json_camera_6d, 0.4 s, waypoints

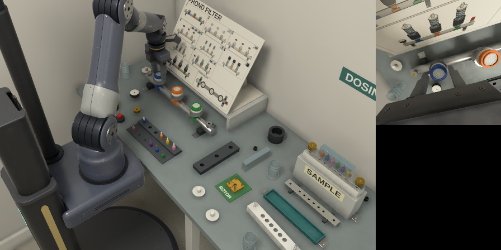R -115 -209 1621, 1 71 70, 61 55 -57, 51. Base. Camera 1892, -1 -71 -70
{"arm": {"position": [-0.115, -0.209, 1.621], "rotation": [0.789, -0.439, 0.429, 0.614, 0.548, -0.569], "gripper": 0.051}, "base": [0.000, 0.000, 0.000]}

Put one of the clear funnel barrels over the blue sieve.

{"arm": {"position": [-0.122, -0.223, 1.614], "rotation": [0.778, -0.448, 0.439, 0.628, 0.539, -0.562], "gripper": 0.051}, "base": [0.000, 0.000, 0.000]}
